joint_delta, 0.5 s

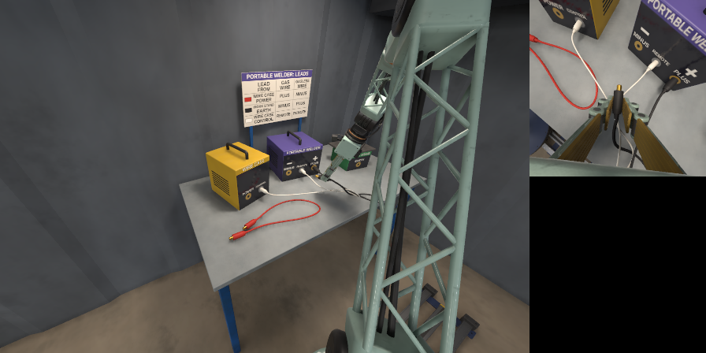R joints 49 35 101 31 43 -102, 641 -528 144, 32 16 -93, 50 -86 3, 24. Torso joints 28. Base. Camera 58 166 678, 74 -41 -54, -49 -87 0

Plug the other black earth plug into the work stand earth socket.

R539556382464517633476 B500500500
